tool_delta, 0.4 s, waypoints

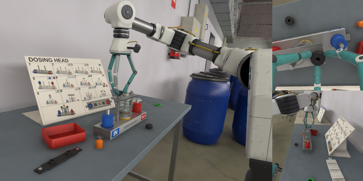R -56 145 714, 2 100 5, -94 4 -34, 29, tips 0 -21 199, 19 11 200, -17 9 199. Base. Camera 308, 2 19 98, 100 -9 0

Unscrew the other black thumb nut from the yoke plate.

R500500495500500602506t500497500i502502499m497502500 B500499500
